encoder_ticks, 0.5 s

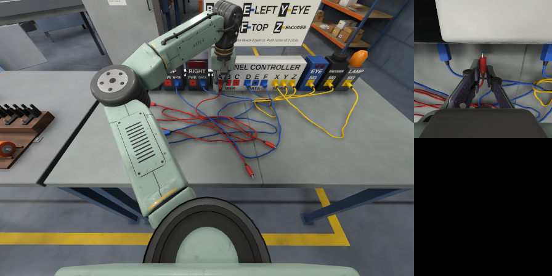R joints -38 105 79 85 -99 -97 -48, 805 -58 61, 13 0 -99, 0 -100 0, 13. Torso joints 565. Base. Head 0 52. Camera 231 0 428, 62 0 -78, 0 -100 0
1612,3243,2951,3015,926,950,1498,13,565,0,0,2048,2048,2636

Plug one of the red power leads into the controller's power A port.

1644,3239,2959,2952,940,946,1531,0,565,0,0,2048,2049,2635
